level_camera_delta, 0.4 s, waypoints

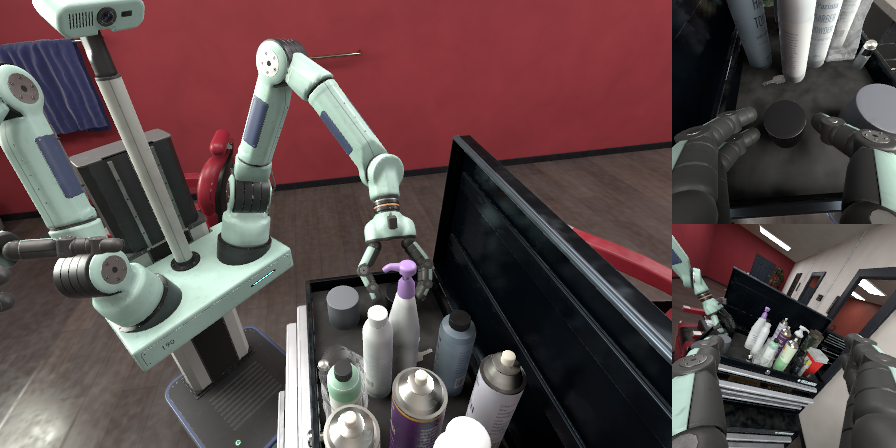R -392 295 358, 99 7 -10, -6 -41 -91, 152, tips 0 -92 177, 15 90 178, -15 90 178. L 95 578 540, 6 67 -74, -100 0 -8, 70, tips 0 48 177, 15 -45 178, -15 -45 178. Camera 1682, -4 58 81, 100 7 0

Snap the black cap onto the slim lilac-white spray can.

R500500500 L500508497501500501485t500492500i500508500m500508500
